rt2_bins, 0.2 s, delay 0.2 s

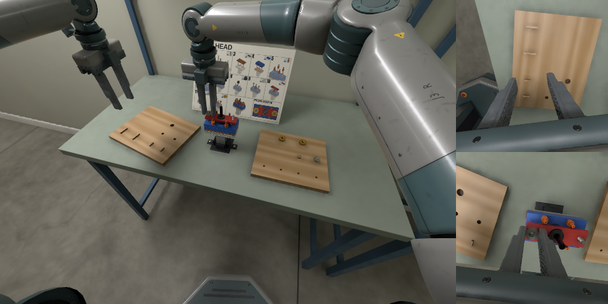R 656 88 1010, 0 0 -100, -24 -97 0, 22. L 655 373 1046, 0 0 -100, 97 -24 0, 52. Base. Head 2 49. Camera 134 5 1400, 65 2 -76, 3 -100 0

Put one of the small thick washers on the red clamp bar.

0 128 128 128 128 128 128 255 128 128 128 128 128 128 151 128 128 128 128 128
